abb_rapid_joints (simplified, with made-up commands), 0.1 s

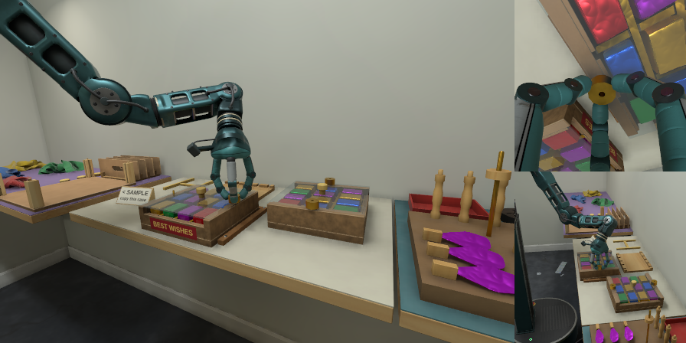R joints 42 31 68 -40 -109 -81, 369 -351 86, 0 0 -100, 88 48 0, 25, tips 0 -19 152, 19 11 152, -18 11 153. Torso joints 747. Base. Camera -110 -645 261, 88 42 -21, 42 -91 -4
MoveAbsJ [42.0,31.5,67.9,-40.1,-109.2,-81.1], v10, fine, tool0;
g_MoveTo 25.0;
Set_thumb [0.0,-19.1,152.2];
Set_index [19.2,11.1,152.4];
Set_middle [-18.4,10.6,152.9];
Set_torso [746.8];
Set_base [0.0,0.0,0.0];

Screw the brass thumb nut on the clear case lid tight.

MoveAbsJ [41.7,29.8,71.1,-40.8,-106.0,-87.4], v150, fine, tool0;
g_MoveTo 27.5;
Set_thumb [0.0,-21.1,152.2];
Set_index [20.2,12.1,152.4];
Set_middle [-20.4,11.6,152.9];
